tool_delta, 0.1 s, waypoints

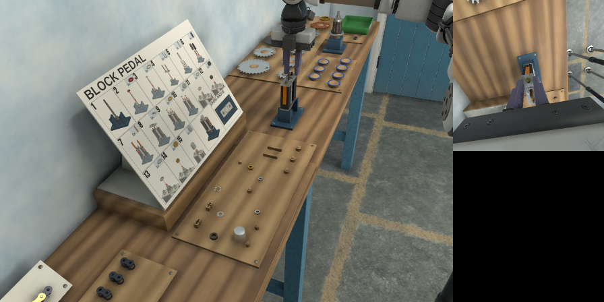R 156 499 1015, 0 100 0, 90 0 -43, 20. Camera 643, -4 61 79, 100 7 0

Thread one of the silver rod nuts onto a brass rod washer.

R472504470500500478500
